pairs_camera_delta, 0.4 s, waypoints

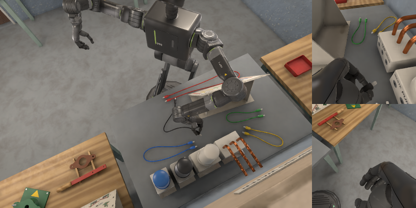R -401 -358 1165, 53 36 77, -70 69 16, 28, tips 15 25 124, 21 69 125, 4 68 125, -12 69 122, -28 71 110. L 253 168 1169, 20 80 57, -81 46 -36, 4, tips 19 -33 124, 16 -59 125, 7 -46 62, -10 -43 56, -22 -42 51. Base. Camera 2089, -6 -41 -91

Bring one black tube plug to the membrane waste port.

R: position x=+0 y=+0 z=+0 grip=+1 thumb thumb_x=+0 thumb_y=+0 thumb_z=+0 index index_x=+0 index_y=+0 index_z=+0 middle middle_x=+0 middle_y=+0 middle_z=+0 ring ring_x=+0 ring_y=+0 ring_z=+0 little little_x=+0 little_y=+0 little_z=+0 | L: position x=+26 y=+42 z=+36 rotation rx=-0.3 ry=+7.2 rz=+5.5 grip=-4 thumb thumb_x=+3 thumb_y=-39 thumb_z=-20 index index_x=+9 index_y=+38 index_z=-23 middle middle_x=+0 middle_y=+0 middle_z=+0 ring ring_x=+0 ring_y=-1 ring_z=-1 little little_x=+0 little_y=+0 little_z=+0
